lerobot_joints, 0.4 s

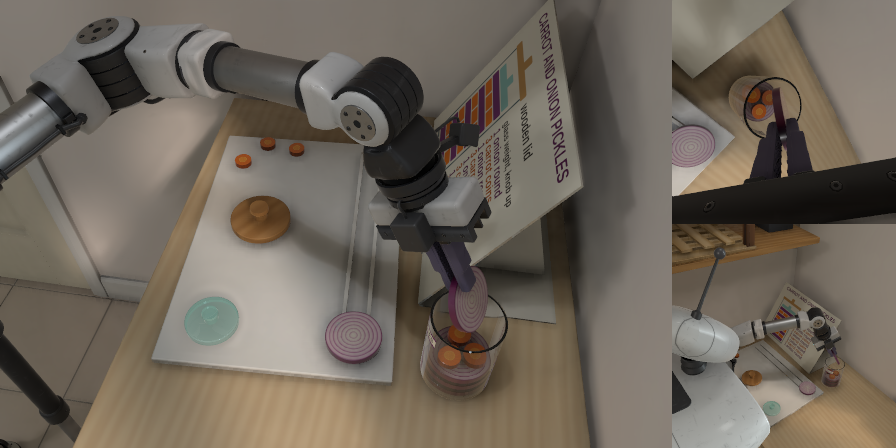R joints -68 97 78 94 85 72 -95, 836 147 188, 46 -19 -87, 80 -34 49, 7. Torso joints 600. Base. Camera 765 -260 717, -11 66 -75, 99 15 -1
{"j1.pos": -68.3, "j2.pos": 96.6, "j3.pos": 78.5, "j4.pos": 94.1, "j5.pos": 85.2, "j6.pos": 71.5, "j7.pos": -94.7, "grip.pos": 7, "t1.pos": 600.3, "forward.pos": 0.0, "left.pos": 0.0, "turn_left.pos": 0.0}

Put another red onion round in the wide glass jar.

{"j1.pos": -69.3, "j2.pos": 91.5, "j3.pos": 82.6, "j4.pos": 96.6, "j5.pos": 90.8, "j6.pos": 64.8, "j7.pos": -95.5, "grip.pos": 0, "t1.pos": 600.3, "forward.pos": 0.0, "left.pos": 0.0, "turn_left.pos": 0.0}
